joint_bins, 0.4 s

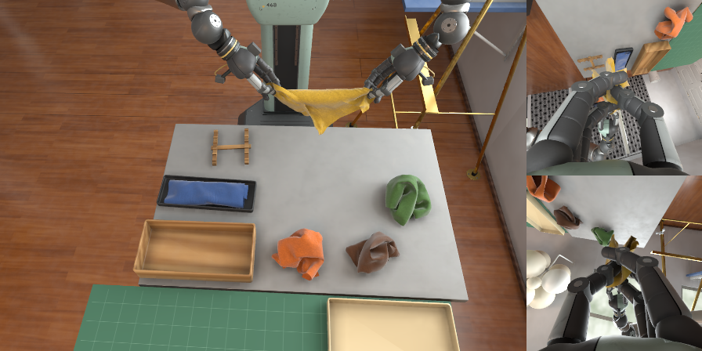R joints 118 40 -96 93 -53 33 -22, 611 -41 1102, 19 67 -72, -97 0 -25, 0, tips 0 1 143, 23 -7 143, 0 14 150, -23 -8 143. L joints 124 54 -104 83 -66 45 -50, 618 232 1103, 20 -66 -72, 96 -1 27, 0, tips 0 4 144, 23 8 143, 0 -13 149, -23 4 143. Torso joints 607. Base. Camera 1381 -3 1870, -54 -5 -84, -4 100 -4

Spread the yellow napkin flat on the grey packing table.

128 128 128 128 128 128 128 0 128 128 128 128 128 128 128 128 128 128 128 128 128 128 128 128 128 128 128 0 128 128 128 128 128 128 128 128 128 128 128 128 128 128 128 128
